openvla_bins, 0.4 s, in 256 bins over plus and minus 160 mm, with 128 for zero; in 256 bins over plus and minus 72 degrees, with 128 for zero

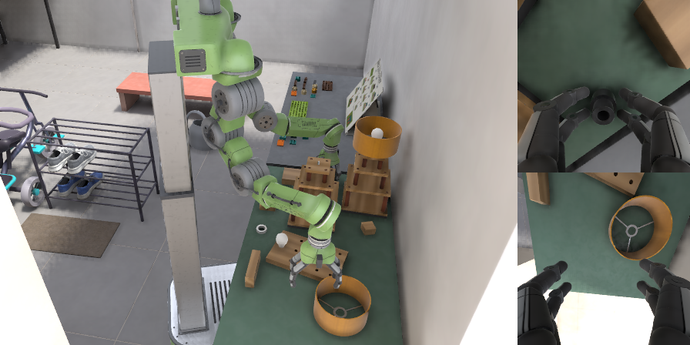R 158 303 1281, -1 81 59, 100 2 -2, 104, tips 18 -60 147, 18 60 147, -18 60 146, -18 -60 147. L 304 22 2016, -1 80 59, -56 -49 66, 42, tips 18 29 146, 18 -29 147, -18 -29 147, -18 29 147. Base. Camera 1228, 1 -81 -59

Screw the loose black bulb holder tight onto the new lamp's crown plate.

128 128 128 128 128 128 213 128 128 128 128 128 128 128 128 128 128 128 128 128 128 128 128 128 128 62 128 123 128 128 133 128 128 133 128 128 123 128 128 128 128
